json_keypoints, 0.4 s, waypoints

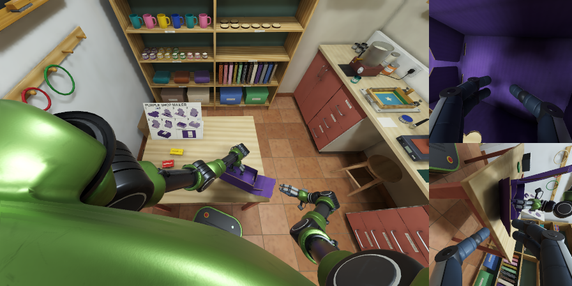R 443 -298 878, 9 91 -39, -2 40 92, 37, tips 0 -27 144, 12 27 146, -12 27 146. L 464 -3 828, -19 -40 -90, -1 91 -41, 31, tips 0 24 144, 12 -24 147, -12 -24 147. Base. Camera 90 22 1812, 47 19 -86, 38 -93 0
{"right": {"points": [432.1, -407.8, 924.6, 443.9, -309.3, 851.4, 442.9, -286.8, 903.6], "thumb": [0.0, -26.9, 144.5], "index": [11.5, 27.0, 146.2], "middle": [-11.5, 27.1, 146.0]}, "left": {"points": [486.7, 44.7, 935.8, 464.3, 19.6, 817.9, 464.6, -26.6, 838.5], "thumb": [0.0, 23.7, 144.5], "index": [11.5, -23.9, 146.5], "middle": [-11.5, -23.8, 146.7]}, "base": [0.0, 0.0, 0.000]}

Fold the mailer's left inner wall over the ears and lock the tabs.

{"right": {"points": [434.1, -393.8, 876.0, 450.5, -294.0, 807.6, 447.3, -275.9, 847.4], "thumb": [0.0, -17.7, 143.5], "index": [11.5, 19.3, 144.4], "middle": [-11.5, 18.8, 145.3]}, "left": {"points": [484.0, 48.5, 923.4, 460.9, 36.5, 799.4, 461.4, -37.3, 833.0], "thumb": [0.0, 54.7, 147.0], "index": [11.5, -23.2, 146.6], "middle": [-11.5, -24.1, 146.8]}, "base": [0.4, 0.2, 0.000]}
